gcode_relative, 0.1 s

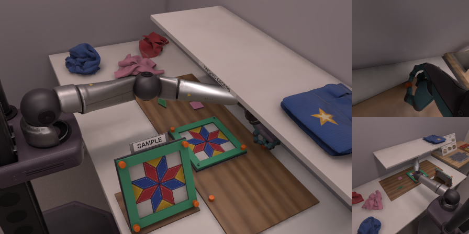R 789 -232 20, 0 0 -100, 65 -76 0, 4, tips 17 32 106, 22 60 108, 6 44 69, -9 40 61, -21 40 55. Base. Camera 52 -810 851, 39 67 -64, 89 -45 7

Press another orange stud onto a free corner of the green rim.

G91 G1 X-2.8 Y6.8 Z12.5 A0.0 B0.0 C0.0 S0.0
M100 (little) -0.6 -0.3 -1.3
